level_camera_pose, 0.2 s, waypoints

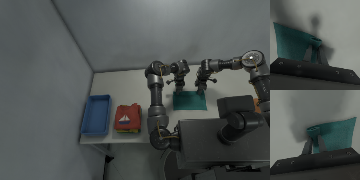R 368 1056 639, -1 98 -18, -3 -18 -98, 20. L 201 1055 651, -1 98 -18, 3 18 98, 20. Base. Camera 1074, -12 83 55, 99 14 0
R592764410499598482497482402020 L550764413499598482503518598020 B500500500

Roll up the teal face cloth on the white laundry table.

R592765409500598481496481402015 L550764412499598481503519598016
